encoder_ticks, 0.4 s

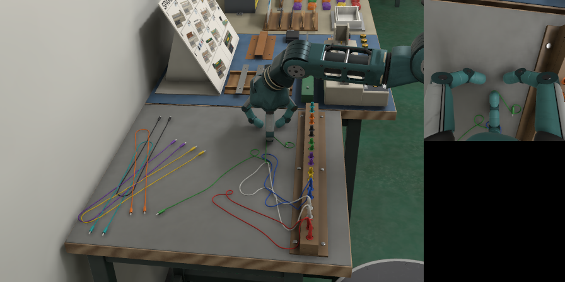R joints 9 -4 95 -23 -51 -159, 420 -113 2, 1 -17 -99, -90 42 -8, 35, tips 0 -26 136, 23 13 137, -23 13 136. Torso joints 759. Base. Camera 349 978 677, 16 -83 -54, -99 -16 -6
2153,2007,3133,1792,1466,235,35,0,-26,136,23,13,137,-23,13,136,759,0,0,2048

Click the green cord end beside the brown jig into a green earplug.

2190,2087,3041,1774,1468,260,36,0,-26,137,23,13,137,-23,13,137,759,0,0,2048
